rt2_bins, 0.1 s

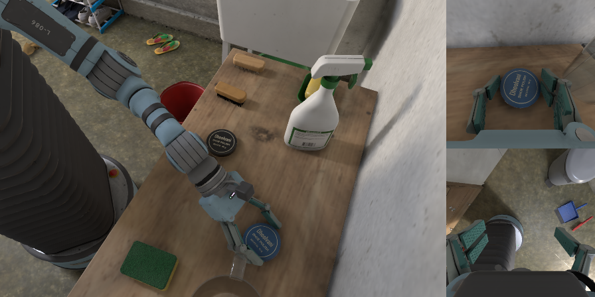R 455 -212 819, 0 0 -100, 0 -100 0, 120. L 555 576 857, 71 40 -58, 56 -82 11, 76. Camera 673 454 1448, -50 17 -85, 34 94 -1

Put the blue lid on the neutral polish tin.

0 128 128 128 128 128 128 0 128 128 126 124 134 128 115
